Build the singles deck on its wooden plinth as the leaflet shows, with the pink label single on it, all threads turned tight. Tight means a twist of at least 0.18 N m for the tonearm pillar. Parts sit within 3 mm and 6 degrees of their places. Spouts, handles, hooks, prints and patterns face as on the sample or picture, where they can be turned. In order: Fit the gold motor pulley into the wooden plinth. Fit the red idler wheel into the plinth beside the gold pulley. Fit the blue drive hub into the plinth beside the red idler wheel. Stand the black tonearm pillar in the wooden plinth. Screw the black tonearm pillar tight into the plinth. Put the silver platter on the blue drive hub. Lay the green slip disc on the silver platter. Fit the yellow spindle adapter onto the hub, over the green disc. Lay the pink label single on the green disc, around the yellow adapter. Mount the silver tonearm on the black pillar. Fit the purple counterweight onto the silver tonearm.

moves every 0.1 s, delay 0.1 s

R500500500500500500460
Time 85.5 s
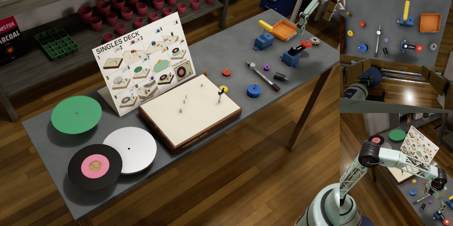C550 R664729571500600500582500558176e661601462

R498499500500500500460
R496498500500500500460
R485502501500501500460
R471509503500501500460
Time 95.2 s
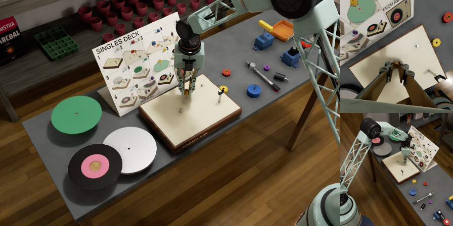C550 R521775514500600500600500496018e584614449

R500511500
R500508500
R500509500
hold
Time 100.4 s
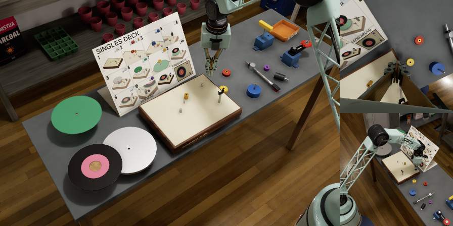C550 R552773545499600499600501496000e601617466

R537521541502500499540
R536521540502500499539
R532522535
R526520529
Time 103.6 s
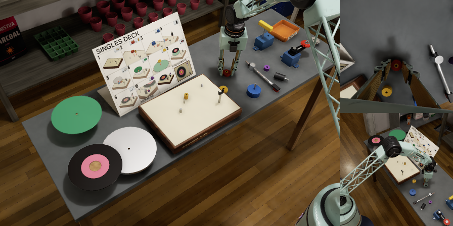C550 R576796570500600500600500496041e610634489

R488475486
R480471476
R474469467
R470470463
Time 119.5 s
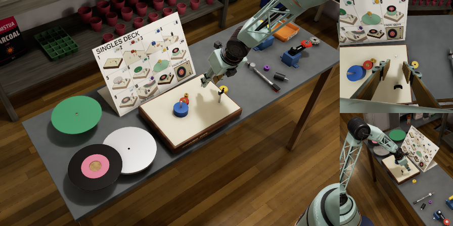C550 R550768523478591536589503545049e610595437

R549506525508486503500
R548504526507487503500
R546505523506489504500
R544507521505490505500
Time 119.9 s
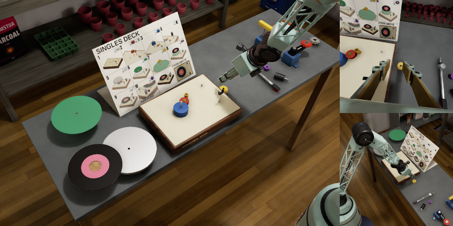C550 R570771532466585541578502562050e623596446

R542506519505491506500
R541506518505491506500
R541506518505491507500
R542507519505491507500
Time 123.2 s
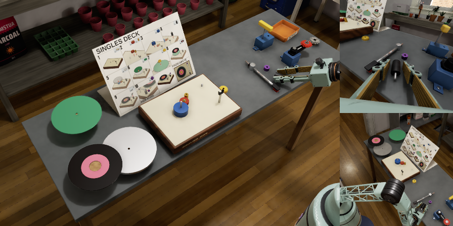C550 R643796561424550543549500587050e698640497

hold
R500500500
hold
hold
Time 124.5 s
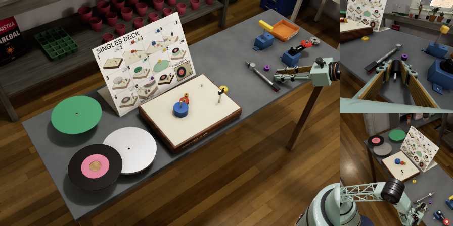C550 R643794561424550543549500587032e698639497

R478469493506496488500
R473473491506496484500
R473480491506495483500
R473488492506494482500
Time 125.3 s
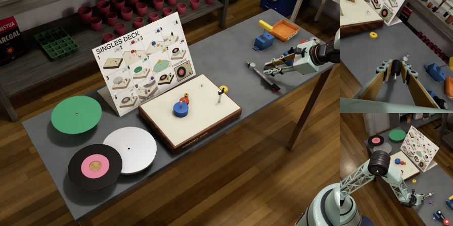C550 R623779556445572543529469590032e668611476

R473494491505493482500
R472494491504493482500
R472494491504492482500
R471495491504492482500
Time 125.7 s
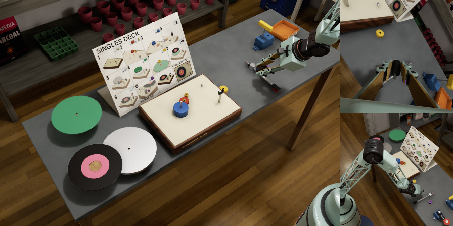C550 R612777552460581542510458590032e652603465

R471495491504492482500
R470496490503492482500
R469495490503491482500
R468496491503491483500
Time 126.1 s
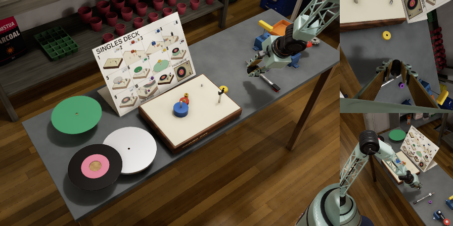C550 R600775549477588542488455588032e637599457

R468497491502492483500
R468496491501492483500
R467497488500492482500
R465495490500491482500
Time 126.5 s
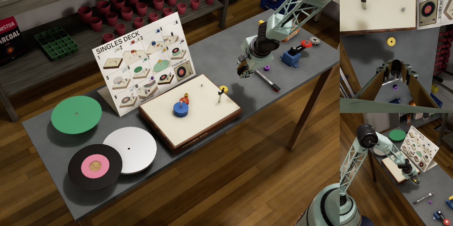C550 R586773545494591542466459585032e622599451

R465497490500492482500
R464497490498493482500
R463497489498493482500
R462498489497494482500
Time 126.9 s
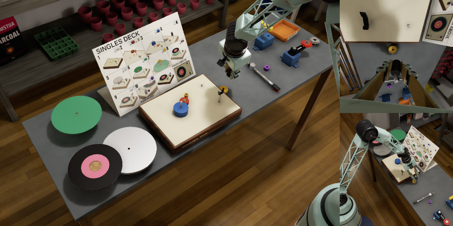C550 R572772541514591539448473581032e606603448

R460498488496494482500
R455499486495495483500
R451500485495495485500
R453502486497495490500
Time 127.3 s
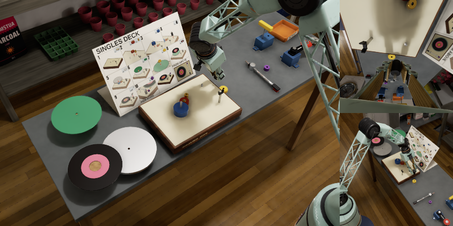C550 R554771536533588534437494578032e587611448

R459504489499495495500
R473505493500496499500
R486505497
R496504500500499502500
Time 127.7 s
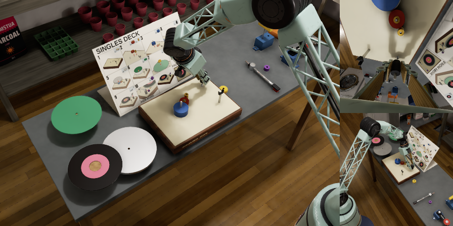C550 R539773532538586534433501574032e573620446

hold
hold
hold
hold
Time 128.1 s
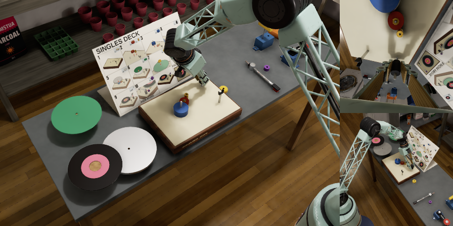C550 R539773532537587534432500573032e573620446

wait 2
R500502500
R500505501
R500508501
R500511500
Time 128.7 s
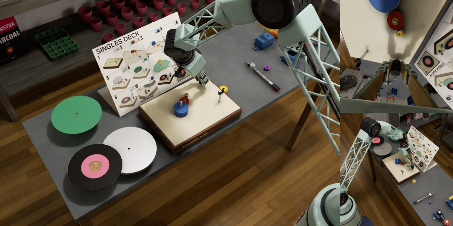C550 R539775532537587534432500574032e573620447

R500512499
R500511500
R500507500
R500505500
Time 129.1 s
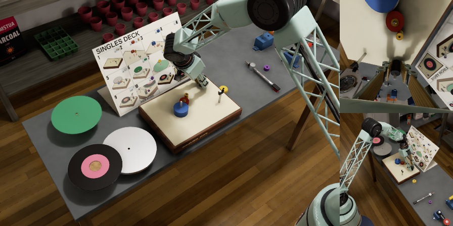C550 R539779532537586534432500574032e570623448

hold
hold
R500501500500500500510
hold
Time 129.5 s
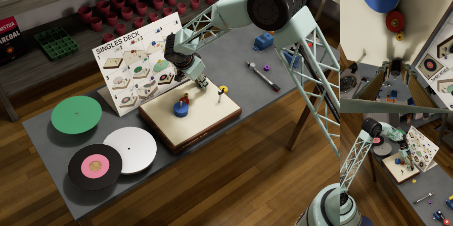C550 R539780532537586534432500574032e570623449

hold
R500500500
hold
hold
R500500500498500502500
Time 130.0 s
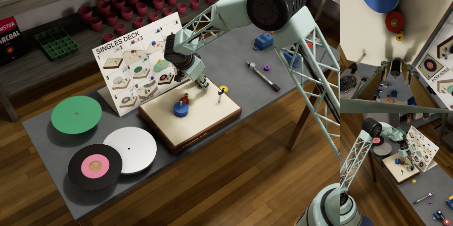C550 R539780532537586534432500574042e570623449

R500499501497500504500
R502498502494500506500
R503497502491500509500
R503497502488500511500
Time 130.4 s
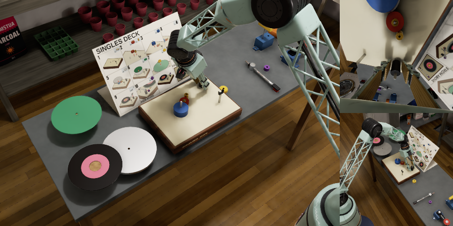C550 R539780532532590529432500573042e573622450

R503496502487500513500
R501497502487500513500
R502496503487500513500
R502496502488500513500
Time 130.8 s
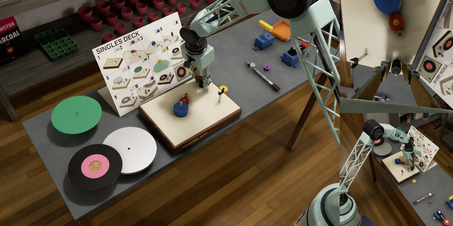C550 R540778533516598514432501573042e584618454

R502497503489500512500
R502497501492500509500
R500499501494500506500
hold
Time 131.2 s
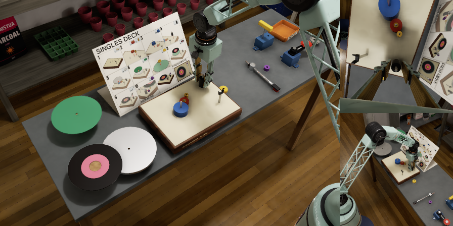C550 R540777534502600502432500573042e592616459

hold
hold
R500500500500500500484
hold
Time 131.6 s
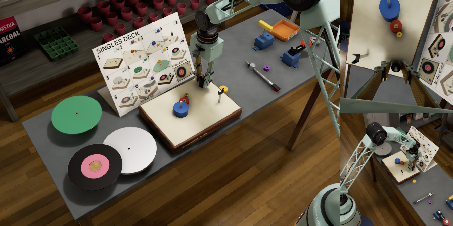C550 R540777534500600500432500573042e594616461

R500500500
hold
hold
hold
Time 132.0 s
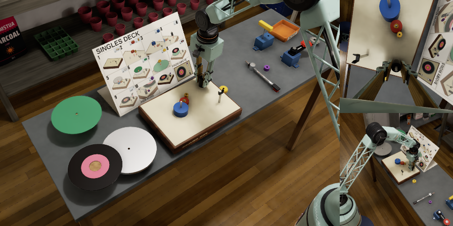C550 R540777534500600500432500573032e594616461

R500500501500503500493
R500500500500517500504
R500500500500532500500
R500500500500541500500
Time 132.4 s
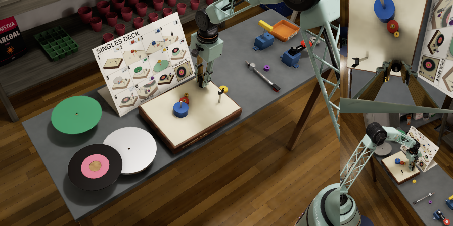C550 R540777534500600500444500583031e594616461

R500500500500542500500
R500500500500542500500
R500500500500541500500
R500500500500541500500
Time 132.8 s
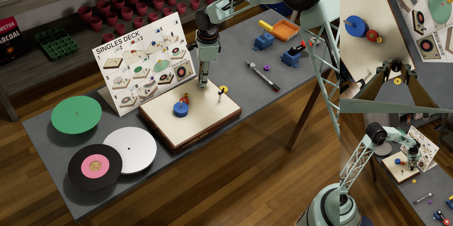C550 R540777534500600500502500600031e594617461

R500500500500542500500
R500500500500542500500
R500500500500542500500
R500500500500542500500
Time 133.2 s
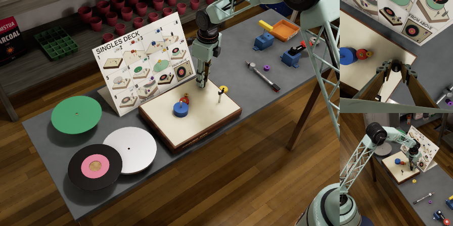C550 R541777534500600500558500581031e594616461

R500500500500541500500
R500500500500541500500
R500500500500542499500
R500500500500542500500
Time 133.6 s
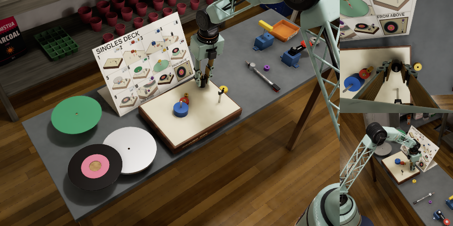C550 R541777534500600500594500534031e594616461

R500500500500542500500
R500500500500542499500
R500500500500542499500
R500500500500542500500
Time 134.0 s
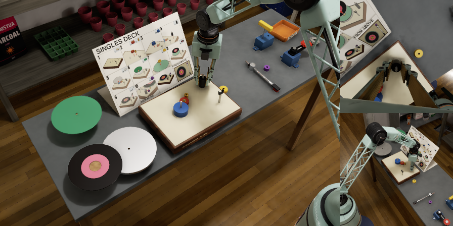C550 R541777534500600500597500474031e594616461

R499500499500541500500
R499500500500541500500
R499500500500542500500
R500500500500542500500
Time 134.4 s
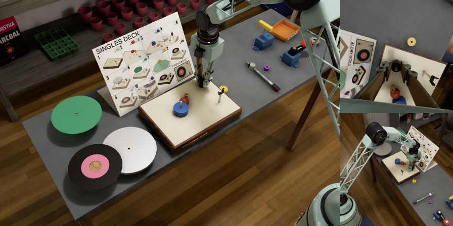C550 R541777534500600500565500424031e594616461

R499500500500542500500
R499500500499542500500
R499500500500542500500
R499500500500541500500
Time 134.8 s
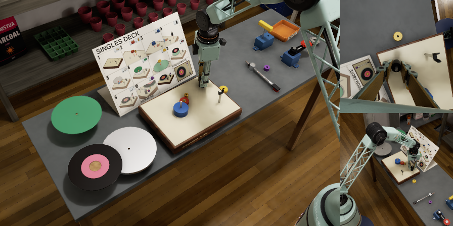C550 R541777534500600500510500401031e594616461

R499500500500541500500
R499500500500542500500
R499500500500539500510
R499500500500525501509
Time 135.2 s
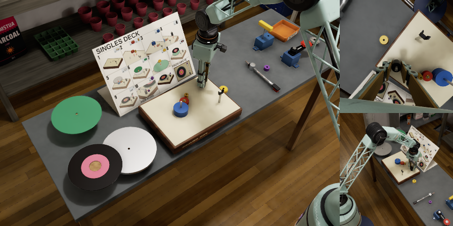C550 R541777534501600500452500412031e594617461

hold
R500501500500501500500
hold
hold
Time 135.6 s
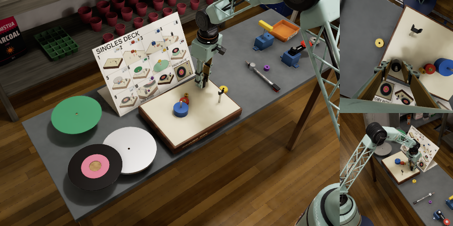C550 R540777534500600500440500420041e594616461

hold
R500500500500483500500
R500500500500466500500
R500500500500458500500
R500500500500458500500
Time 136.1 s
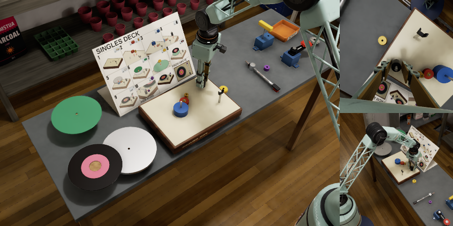C550 R540777534500600500460500409041e594617461

R500500500500458500500
R500500500500458500500
R500500500500458500500
R500500500499458500500
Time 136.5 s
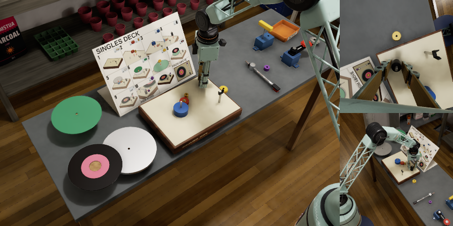C550 R540777534500600500519500402041e594616461

R500500500499458500500
R500500500500458500500
R501500500500458500500
R501499500500458500500
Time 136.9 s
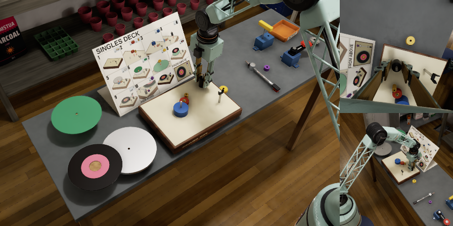C550 R540777534500600500572500431041e594617461

R500500501500458500500
R500500500500458500500
R500500500500458500500
R500500500500458500500
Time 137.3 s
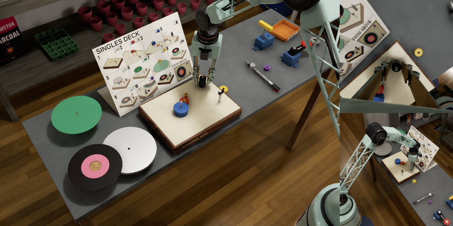C550 R541777534500600500599500485041e594616461

R500500500500458500500
R500500500500458500500
R500500500500458500500
R500500500500458500500
